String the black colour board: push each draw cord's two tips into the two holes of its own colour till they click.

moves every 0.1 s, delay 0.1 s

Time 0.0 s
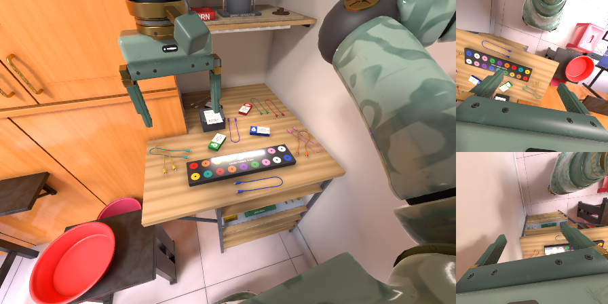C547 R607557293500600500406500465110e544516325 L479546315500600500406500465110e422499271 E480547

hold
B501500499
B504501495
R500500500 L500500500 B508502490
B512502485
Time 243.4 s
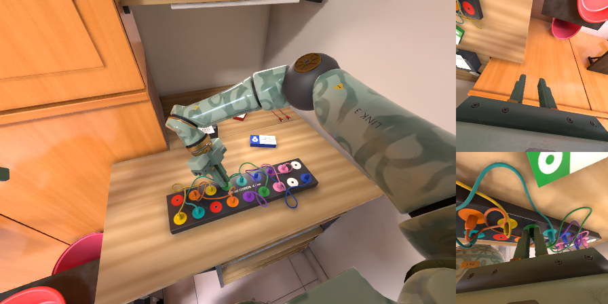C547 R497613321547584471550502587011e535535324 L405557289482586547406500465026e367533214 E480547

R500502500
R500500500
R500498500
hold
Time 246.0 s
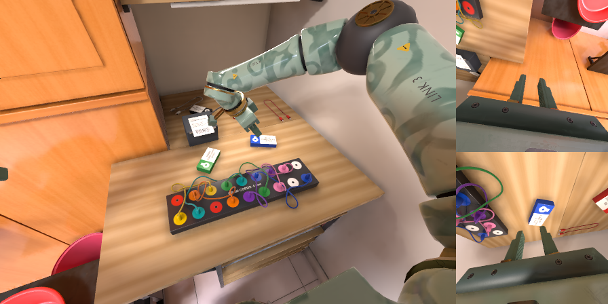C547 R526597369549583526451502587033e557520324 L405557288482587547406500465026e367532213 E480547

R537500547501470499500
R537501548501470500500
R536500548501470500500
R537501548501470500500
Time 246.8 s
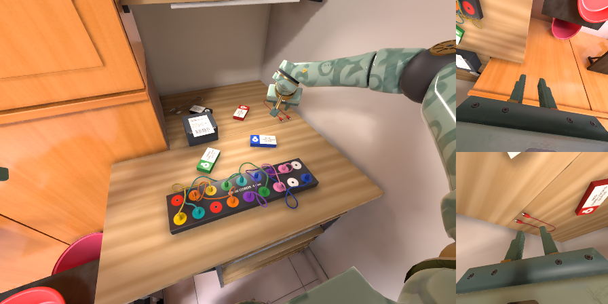C547 R554601408513583555402501521033e586532321 L405557288482587547406500465026e367532213 E480547

R517522522501486500500
R509525512501492501500
R504524505501496501500
R501519501
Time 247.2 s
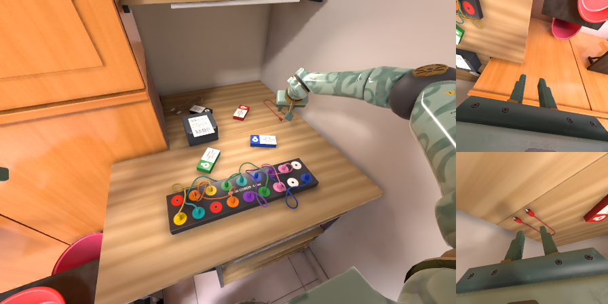C547 R559611415504582557400500507033e585540322 L405557288482587547406500465026e367532213 E480547

R499513500
hold
hold
hold
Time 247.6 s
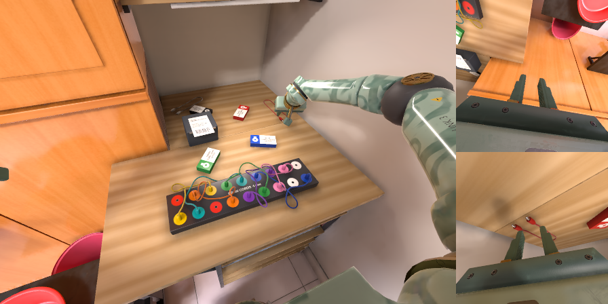C547 R559614415504582557400500507033e584542322 L405557289482587547406500465026e367532213 E480547

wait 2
R500506500
R499512500
R499514500
R499511500
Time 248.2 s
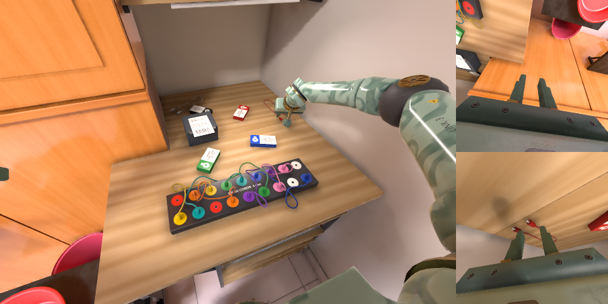C547 R559618415504582557400500507033e583545322 L405557289482587547406500465026e367532213 E480547

R500508499
R500506499
hold
hold
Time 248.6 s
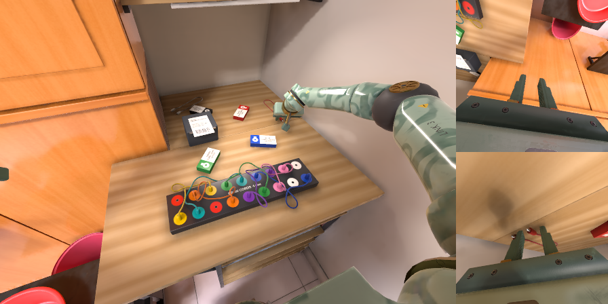C547 R559621415504582557400500507032e582546323 L405557289482587547406500465026e367532213 E480547

hold
R500501500500500500467
hold
hold
hold
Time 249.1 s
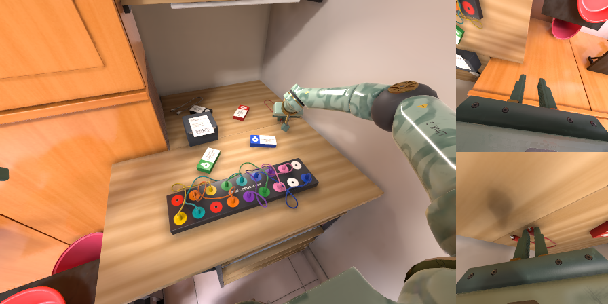C547 R559621415504582557400500507011e582546323 L405557289482587547406500465026e367532213 E480547

hold
hold
R501491499500501502500
R498481498500503504500
R486473493499505506500
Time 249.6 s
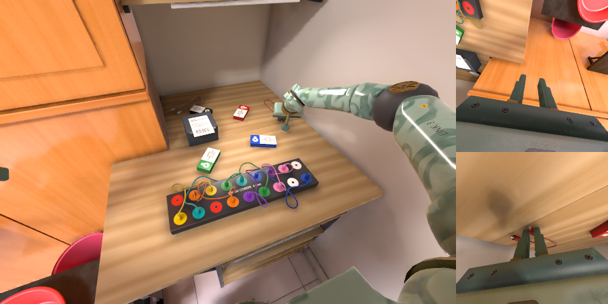C547 R559619415503582557400498508011e584544322 L405557288482587547406500465026e367532213 E480547

R472474487497507506500
R459480481496510505500
R450487476495511504500
R446492472495511503500
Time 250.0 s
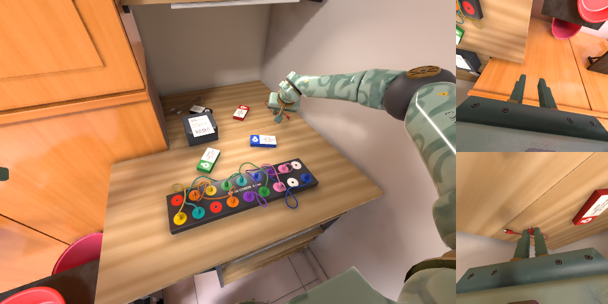C547 R545610409503584554402491520011e581537323 L405557289482587547406500465026e367532213 E480547

R446495469495511501500
R448497467496511500500
R452498464498511499500
R456499459499511498500
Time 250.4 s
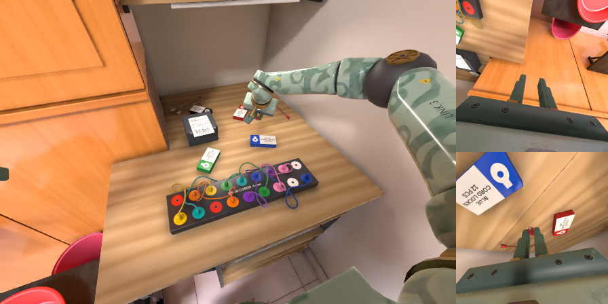C547 R523608395510588547407492536011e568533326 L405557289482587547406500465026e367532213 E480547

R462499453499511497500
R468499448500511497500
R473499445501510496500
R479501446502509496500
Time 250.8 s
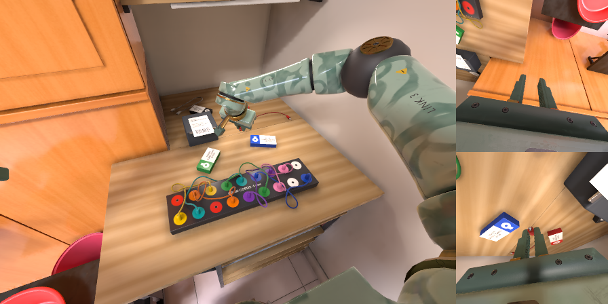C547 R508607375522587545414495550011e557528326 L405557289482587547406500465026e367532213 E480547

R482503448503509496500
R485508455503507496500
R488513462502506497500
R492519474501505498500
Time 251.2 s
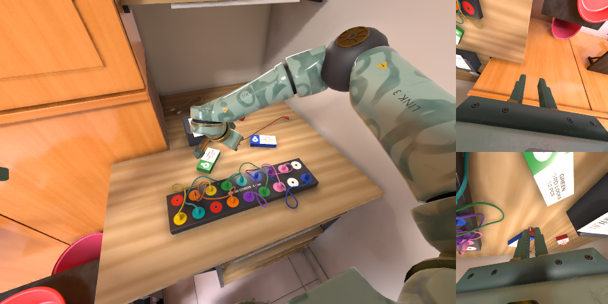C547 R501610354532583546420498560011e545527325 L405557289482587547406500465026e367532213 E480547

R496522486500503498500
R498520494500502498500
R500516498500502499500
R500510499
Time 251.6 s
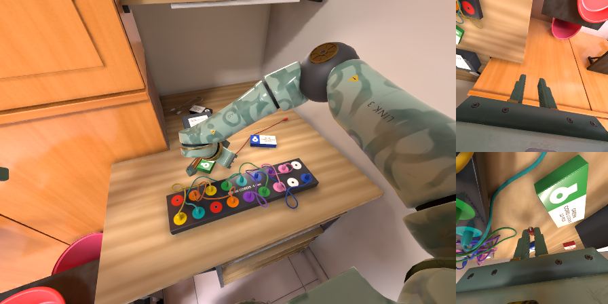C547 R500618348537581545423500564011e540533324 L405557288482587547406500465026e367532213 E480547

R501506500
R500503500
hold
hold
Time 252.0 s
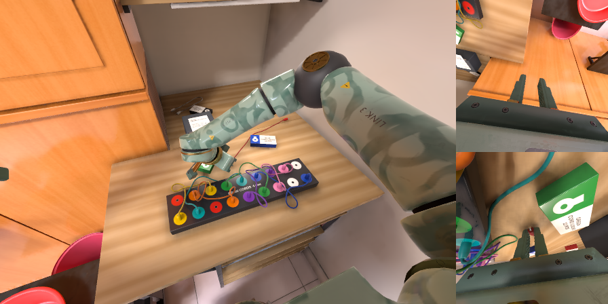C547 R500621348537582544423500564011e539534325 L405557289482587547406500465026e367532213 E480547

hold
R501499500500500500515
hold
hold
hold
